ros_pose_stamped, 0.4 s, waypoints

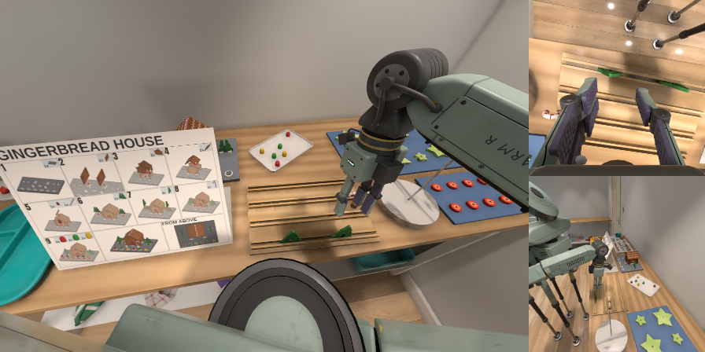R 474 -123 998, -19 -5 -98, -50 87 5, 46. Base. Head 13 50. Camera 231 17 1343, 63 14 -77, 22 -98 0
pose: {position: {x: 0.4741, y: -0.1230, z: 0.9981}, orientation: {x: 0.257, y: -0.961, z: 0.001, w: 0.098}}
gripper: {position: 0.0462}
base: {forward: 0.0000, left: 0.0000, turn_left: 0.000}
head: {pan: 0.220, tilt: 0.872}

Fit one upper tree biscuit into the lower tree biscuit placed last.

pose: {position: {x: 0.4579, y: -0.1423, z: 0.9513}, orientation: {x: 0.159, y: -0.980, z: 0.018, w: 0.121}}
base: {forward: -0.0001, left: -0.0003, turn_left: 0.000}
